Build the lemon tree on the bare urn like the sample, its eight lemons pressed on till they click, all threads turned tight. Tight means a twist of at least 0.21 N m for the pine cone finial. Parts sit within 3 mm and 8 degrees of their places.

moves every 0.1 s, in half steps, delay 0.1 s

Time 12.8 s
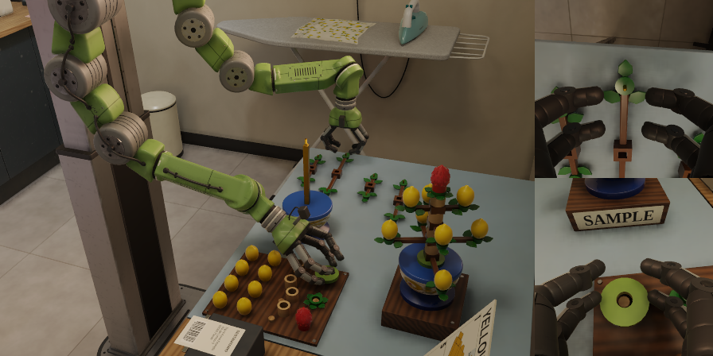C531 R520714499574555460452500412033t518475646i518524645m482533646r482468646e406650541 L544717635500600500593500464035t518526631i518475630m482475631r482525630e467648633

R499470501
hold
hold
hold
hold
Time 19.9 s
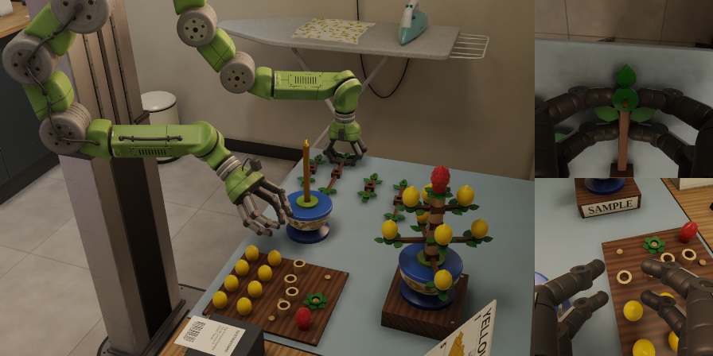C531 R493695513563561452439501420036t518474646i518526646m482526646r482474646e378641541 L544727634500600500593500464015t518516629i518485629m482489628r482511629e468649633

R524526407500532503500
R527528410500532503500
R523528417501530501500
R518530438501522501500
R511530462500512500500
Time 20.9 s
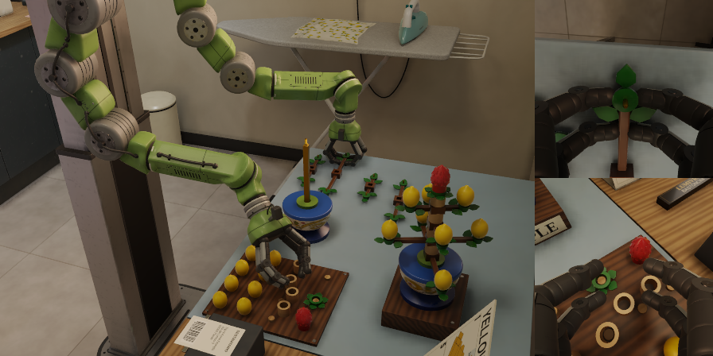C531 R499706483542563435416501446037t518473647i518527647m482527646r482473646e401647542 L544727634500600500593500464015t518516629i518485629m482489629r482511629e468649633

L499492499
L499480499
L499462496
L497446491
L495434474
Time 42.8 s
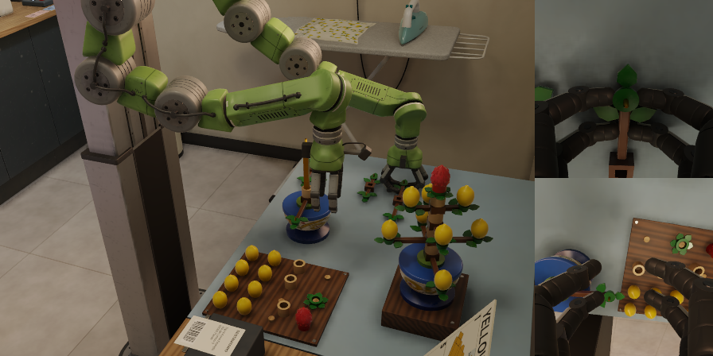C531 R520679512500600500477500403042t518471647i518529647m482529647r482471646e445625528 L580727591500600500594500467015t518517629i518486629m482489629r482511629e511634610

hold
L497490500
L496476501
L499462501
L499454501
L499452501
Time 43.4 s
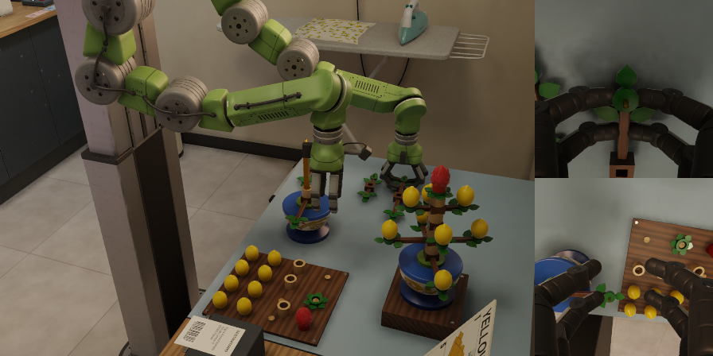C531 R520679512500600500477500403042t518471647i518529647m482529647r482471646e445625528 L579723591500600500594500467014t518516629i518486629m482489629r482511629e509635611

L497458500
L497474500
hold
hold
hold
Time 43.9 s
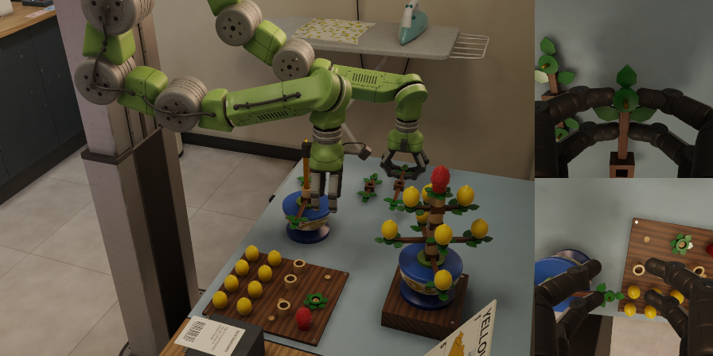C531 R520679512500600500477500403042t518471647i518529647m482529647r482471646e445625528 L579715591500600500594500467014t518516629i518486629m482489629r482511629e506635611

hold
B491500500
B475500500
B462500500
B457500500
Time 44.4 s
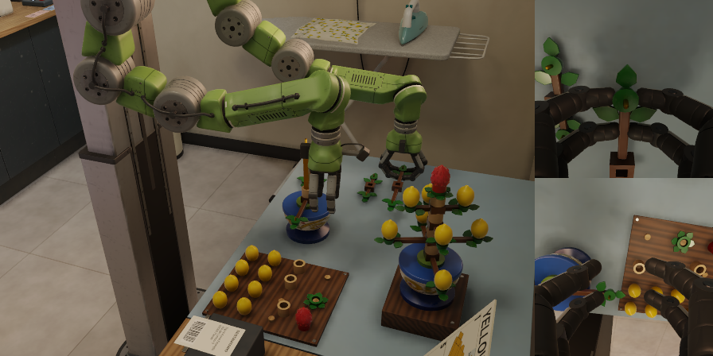C531 R518680513499600500477500403042t518471647i518529647m482529647r482471646e441625530 L577716592499600500594501467014t518516629i518486629m482489629r482511629e502635613

B462500500
B476500500
hold
hold
hold
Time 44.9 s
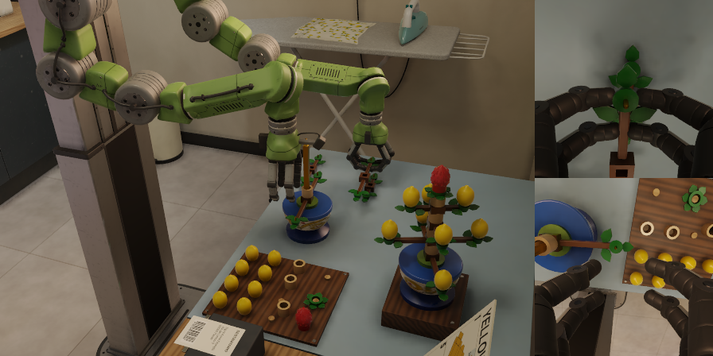C531 R498677522501600499477499403042t518471647i518529647m482529647r482471646e427625536 L558713600502600499594498467014t518516629i518486629m482489629r482511629e488634619

hold
hold
hold
hold
hold
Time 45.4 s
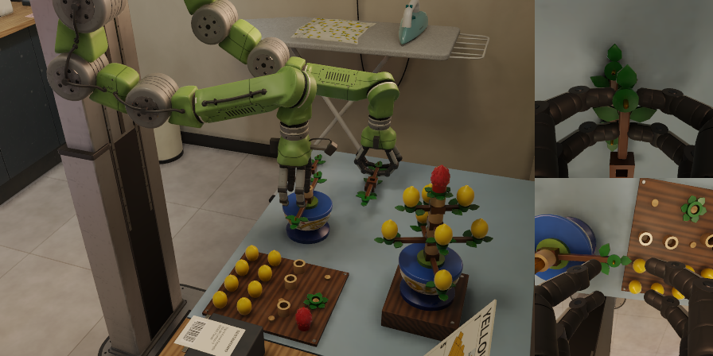C531 R503679520500600500478500403042t518471647i518529647m482529647r482471646e427625536 L562715598500600500594500467014t518516629i518486629m482489629r482511629e488635619

hold
hold
R499512479493506490500t500501500i500498500m500499500r500501500 L479484495500486500500
R489518460488514479500t500505499i500493499m500493499r500507499 L448464495500474500500
R481520452485518473500t500502500i500499500m500498500r500502500 L431450492500468500500
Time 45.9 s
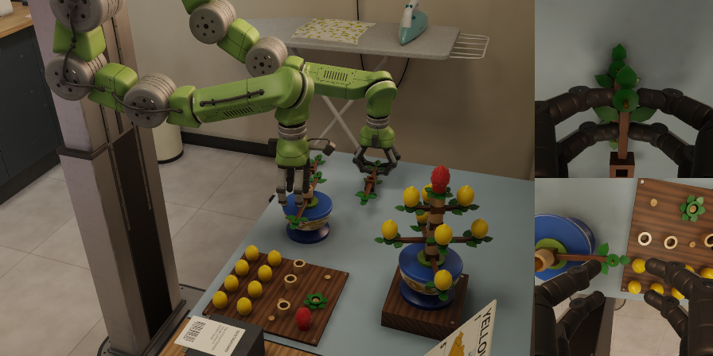C531 R503680518502600498476498403041t518471647i518528647m482529647r482471646e425626536 L560714598500600500596500471014t518516629i518486629m482489629r482511629e486636619

R481522449485518473500t500503499i500496499m500496499r500504499 L431448489500464500500
R487526449485518473500t500499500i500502500m500502500r500499500 L434450486499462501500
R494530448484518471500 L439454483500462503500
R495530446484518471500m500502501r500498501 L441454479500464503500
R494530448485518473500 L440454480500464503500
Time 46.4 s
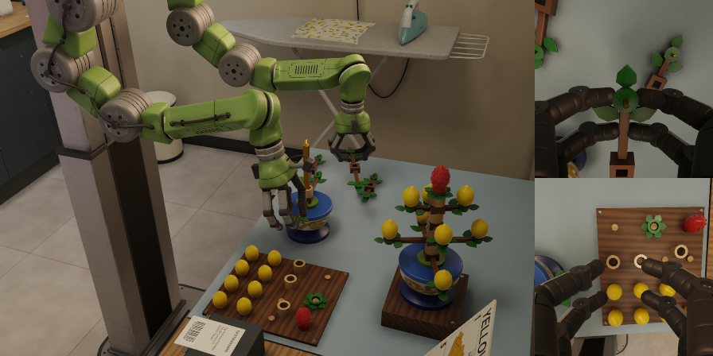C531 R500686504525595482459493409036t518474646i518526646m482526646r482474646e411635538 L543701595501600500600499503014t518516629i518486629m482489629r482511629e470640622

R490528449484518474500 L437452480500462503500
R488528450482518473500 L434450478500462503500
R487528452484520471500 L434450478499464501500
R488530450484518471500 L435452476499464501500
R490532449482518473500 L438452473500462503500
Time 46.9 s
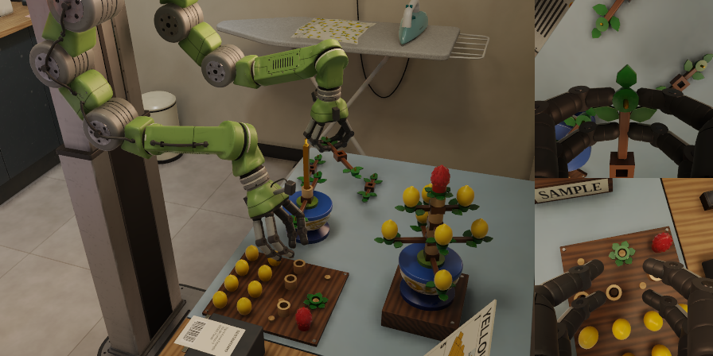C531 R499694489542583463442493419037t518473646i518526646m482527647r482473647e401641542 L526689589500600500593500537014t518516629i518486629m482489629r482511629e458640624

R491532450482520473500 L443452472501462501500
R492532452482520473500 L441452471501464501500
R492532457483516474500 L441452471499464501500e479476504
R492532469489512480500 L441452471499464501500
R493532479493508487500 L443452469499464501500
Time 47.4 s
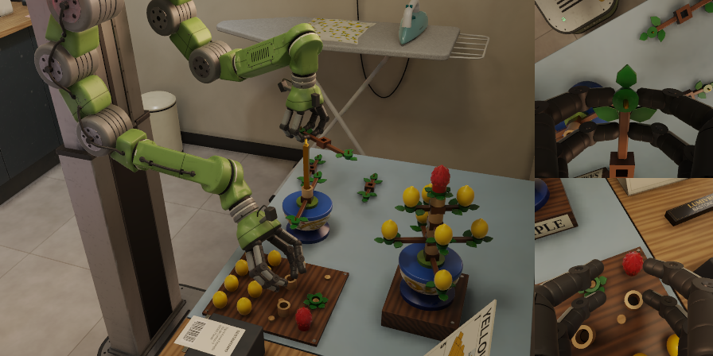C531 R497702476553564444428498431037t518473646i518527646m482527647r482473647e396646544 L511676582500600500575500566014t518516629i518486629m482489629r482511629e451637625

R497520489 L444452468500464503500
L445452466500462503500
L447452465499462501500
L450456468500466500500
R497500503 L457464472500470500500
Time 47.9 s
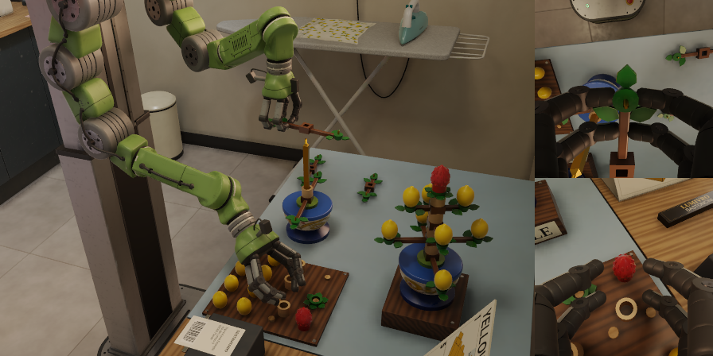C531 R496707472554559440426500433037t518473646i518527646m482527647r482473647e397648544 L496663573500600500548500588014t518516629i518486629m482489629r482511629e447629626

L465476478499476501500
L480488488499486501500
hold
L499498501
hold
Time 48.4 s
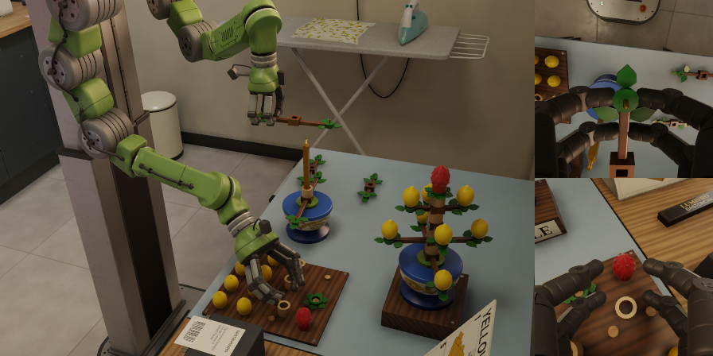C531 R496707472554559440426500433037t518473646i518527646m482527647r482473647e397648544 L489657568500600500531500595014t518516629i518486629m482489629r482511629e446623625

hold
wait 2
R499496501 L496500501
R497496503 L494500503
hold
hold
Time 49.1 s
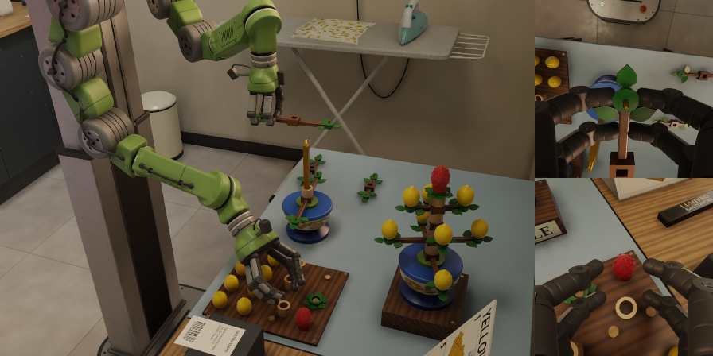C531 R496707473554559440426500433037t518473646i518527646m482527647r482473647e396648544 L488658568500600499531501595014t518516629i518486629m482489629r482511629e446623626

hold
R496522501 L507500482
R493544501497500500500t500502501i500498501m500497500r500503500 L516500462503500500500
R496548501t500507501i500492501m500491500r500509500 L519500454
R500534500t500512500i500488500m500488500r500512500 L519500454503500500500
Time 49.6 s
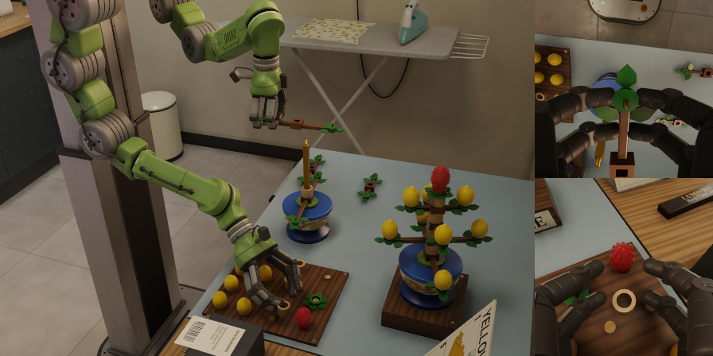C531 R495712473554559439426499433035t518474647i518526647m482526647r482474647e397649544 L491658563500600501531499595014t518516629i518486629m482489629r482511629e448623622

R499518501t500503499i500495499m500495499r500505499 L518506458
Rt500505498i500492497m500491497r500509497 L513510468
Rt500504498i500492497m500490496r500510496 L506518486e507506487
L500526497e500508500
L499532501e499514504
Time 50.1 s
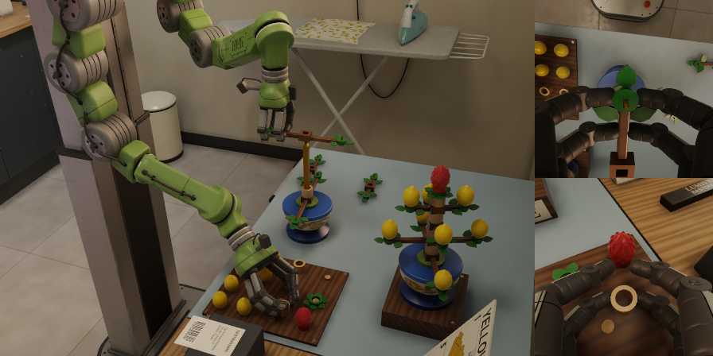C531 R495716473554559440426500433011t518485645i518512644m482519646r482480646e398649543 L494661554499600503531498595014t518516629i518486629m482489629r482511629e454623613

Ri500499499 L500536503e496516507
L500552503e494518508
Re500500500 L497572503e494534508
L497580503500500500500
L497580503
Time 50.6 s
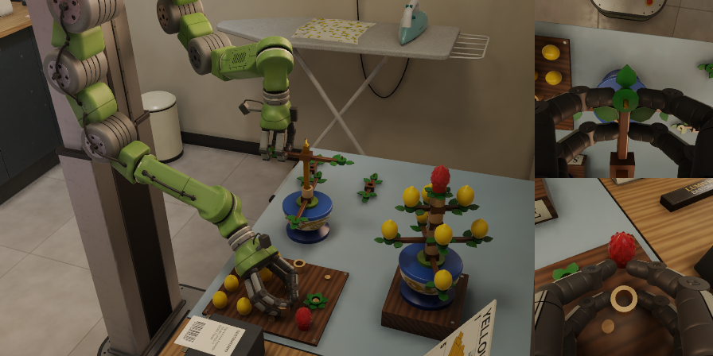C531 R495716473554559440426499433008t518486645i518510643m482519646r482481646e398650544 L495676554499600502531498595014t518516629i518486629m482489629r482511629e453628615

L497578503
L497570503499500499500
L497552503499500496500
L497530503496500493500t500489493i500518490m500515491
L497512503
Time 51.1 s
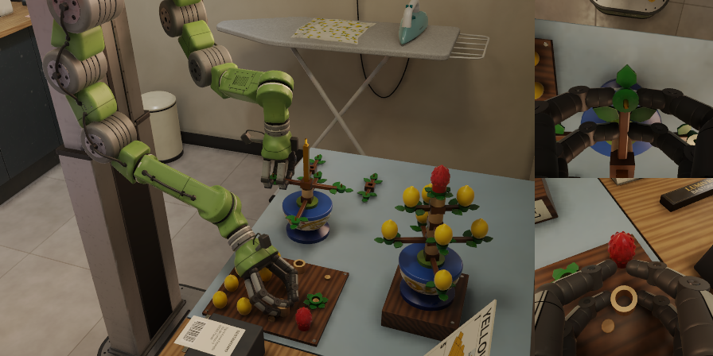C531 R495716473554559440426499433008t518486645i518510643m482519646r482481646e398650544 L495694554501600502531498595014t518516629i518486629m482489629r482511629e451638616

L497502503
hold
hold
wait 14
R499486501 Lt500490494i500517491m500514492r500485491
R499472501 Lt500495498i500508497m500507497r500493497
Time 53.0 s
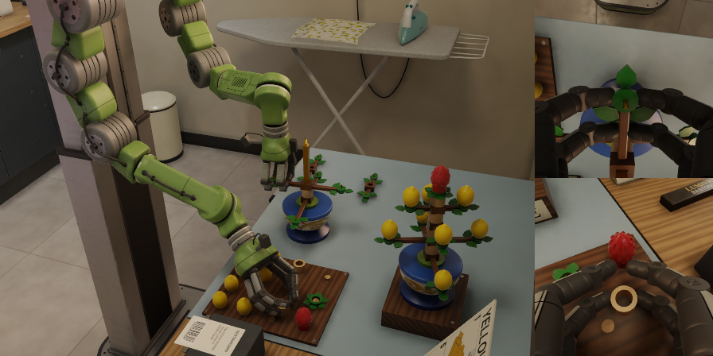C531 R495716473554559440426499433008t518486645i518510643m482519646r482481646e398650544 L495695554503600501531498595014t518516629i518486629m482489629r482511629e450639618

R500466506 Lt500501500i500501500m500501500r500499500
R500468508500498500500 Li500499500m500499500r500501500
R501468510 Lt500501500m500498500r500502500
R501468513500496500500 Lt500502499i500499499m500498499r500502499
R505464523500494500500 Lt500504500i500497500m500496500r500504500
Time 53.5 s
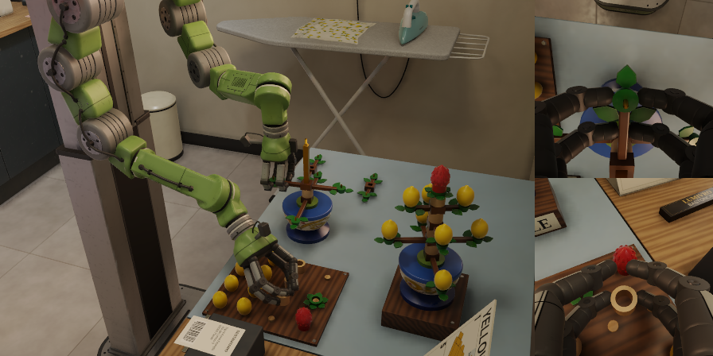C531 R495709474554559440426499433008t518486645i518510643m482519646r482481646e396648545 L495695554502600501531498595018t519518630i518484630m482488629r482512629e450639618

R506466533500492500500 Lt500509501i500490500m500488501r500512501
R508464537499492499500 Lt500508502i500490501m500487502r500513502
R511460540499490499500 L497494503t500505501m500490501r500510501
R512448553500486500500 L491474508
R516436565500482500500 L488454517501502499500t500504499i500500501m500499500r500501500
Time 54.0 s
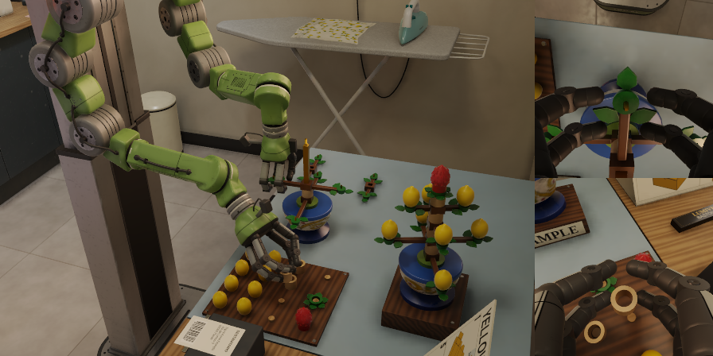C531 R498699482559558444431499427008t518486645i518510643m482519646r482481646e391646546 L494695554502600501531498595037t519528631i518474630m482475630r482525631e450639618

R517430572500482500500 L502458534500514500500t500501500i500501500r500499500
R518428574500482500500 L523476550500530500500t500497500i500501500
R518428574500482500500 L536488560500536500500
R518428574500480500500 L543496564501538501500
R520430573501480499500 L544498566501538501500
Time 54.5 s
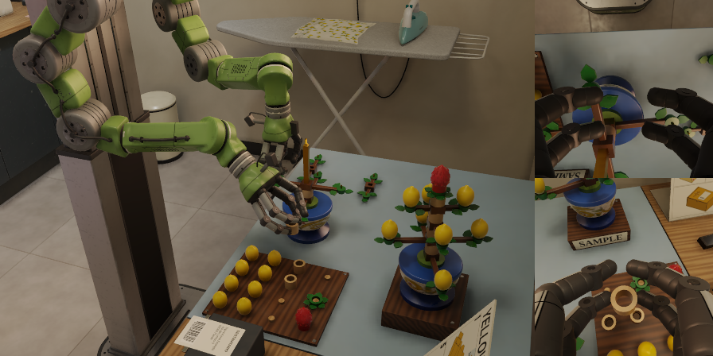C531 R503680501567559454444499417008t518486645i518510643m482519646r482481646e385641544 L498687564503600500548499588036t519527631i518474631m482474630r482526631e448636623

R520430573501480499500 L543498564500538500500
R520430575500480500500 L538498563500536500500
R518432577500480500500 L537500564500536500500
R520436578500482500500 L536506566500538500500
R520440581500482500500 L531512564501538501500
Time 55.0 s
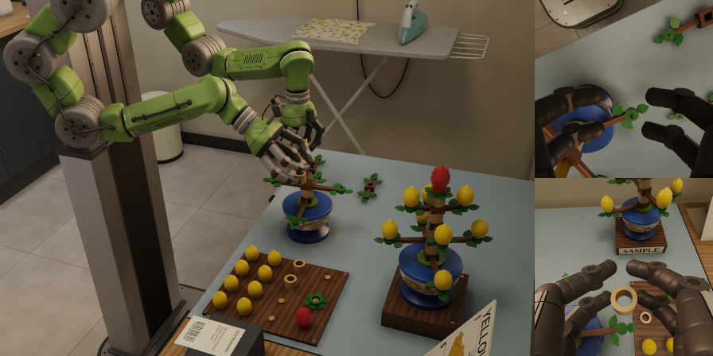C531 R509660524575558468461499408008t518486645i518510643m482519646r482481646e387637540 L510687583501600498578500563036t519526631i518474631m482474630r482525631e447634628

R521444585500482500500 L527516566503538500500
R521450582503482500500 L523522564501538499500
R517462570503484500500 L517528564501538499500
R510476554500488500500 L513532562501538499500
R505488531 L509536564501538499500
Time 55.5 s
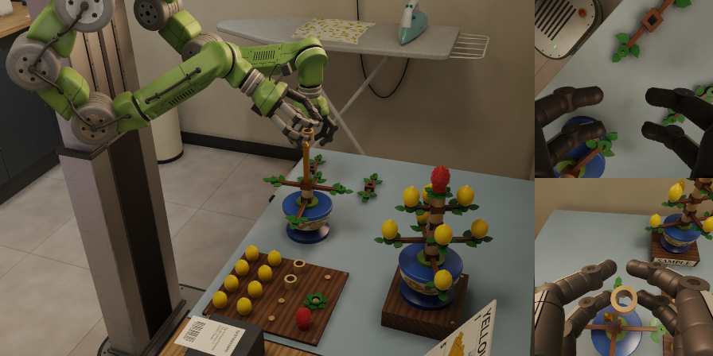C531 R514648544578559479475500403008t518486645i518510643m482519646r482481646e394636539 L517692599500600499594500535036t519526631i518474631m482474630r482525631e446633630

R501496510 L507540565501536499500
L506540564501536499500
L507540562501538499500
L507540562501538499500
L506542564501538499500
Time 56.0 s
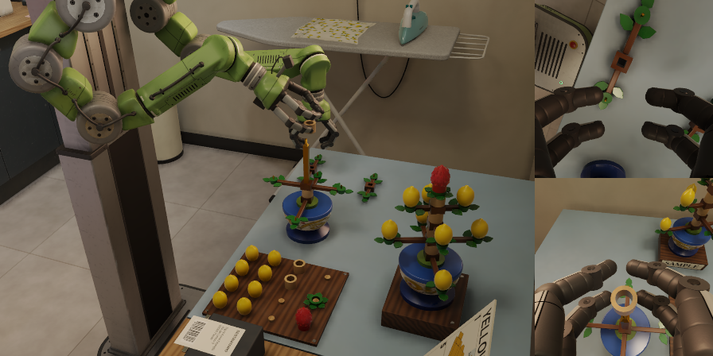C531 R515647548579559481477499403008t518486645i518510643m482519646r482481646e396636539 L520703617500600499600500500036t519526631i518474631m482474630r482525631e444635632

L506542564501538499500
L506540558501536499500
L505538543501526499500
L501536530501514499500
L500520514501506499500
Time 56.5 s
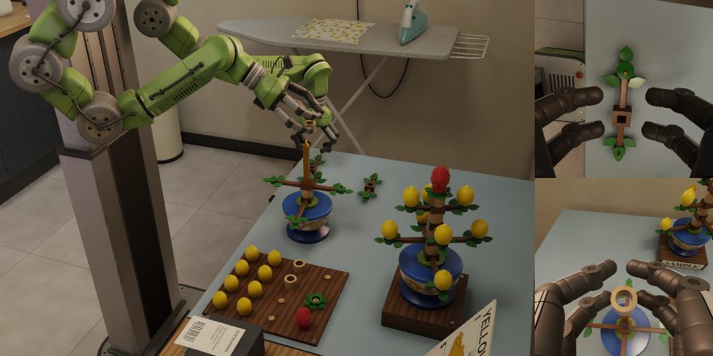C531 R515647548579559481477499403008t518486645i518510643m482519646r482481646e396636540 L522714632500600499595500468036t519526631i518474631m482474630r482525631e446637632

L499506504
hold
L499498499501500499500
hold
hold
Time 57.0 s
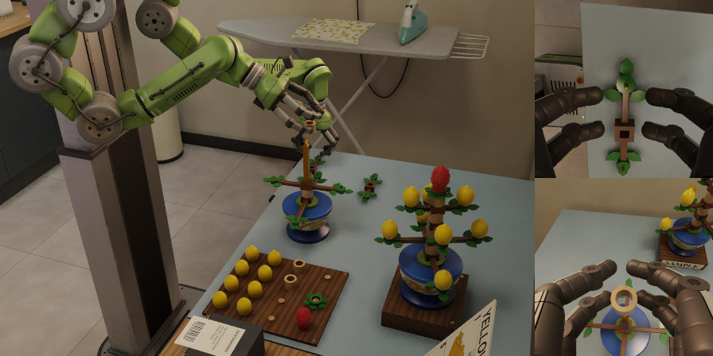C531 R515647547579559481477499403008t518486645i518510643m482519646r482481646e396636539 L522717634500600500594500465036t519526631i518474631m482474630r482525631e447638632

hold
hold
R489514503
R482528504501498501500
R484534501
R492532500
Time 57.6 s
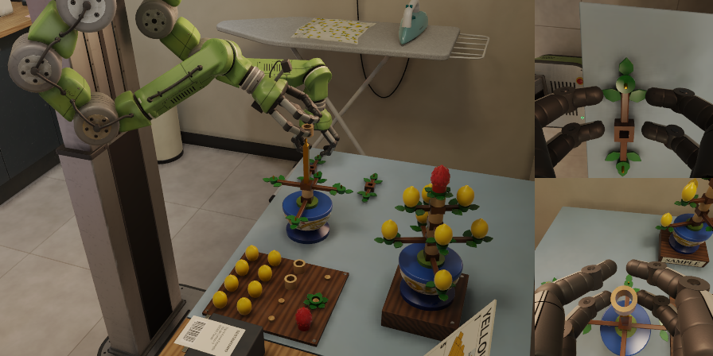C531 R514650548578559482478500403008t518486645i518510643m482519646r482481646e394636539 L522717634500600500594500465036t519526631i518474631m482474630r482525631e447638632

R497536500
R499542501
R499560501
R499576501
R497584500
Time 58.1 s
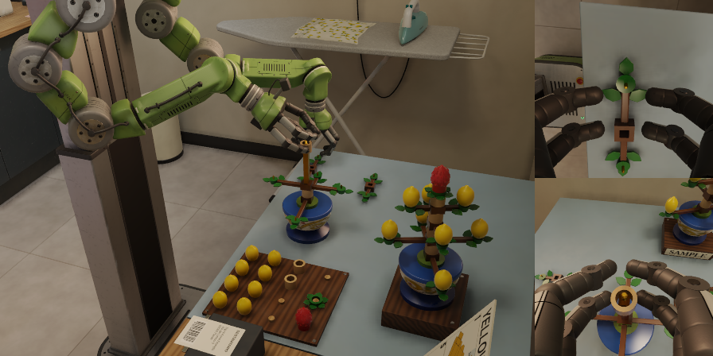C531 R513662548578559482478500402008t518486645i518510643m482519646r482481646e391639538 L522717634500600500594500465036t519526631i518474631m482474630r482525631e447638632

R497582500
R497564500
R497542500
R497520500
hold
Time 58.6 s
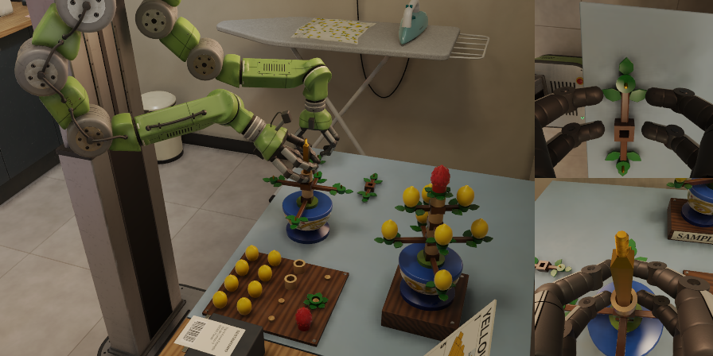C531 R513681548579559482478500402008t518486645i518510643m482519646r482481646e390643538 L522717634500600500594500465036t519526631i518474631m482474630r482525631e447638632

hold
hold
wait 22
R499498499500500503500t500499500i500502501m500493498r500507498
R500498500501500507500t500493501i500509502m500500499r500500499
Rt500487502i500516503m500507500r500493500
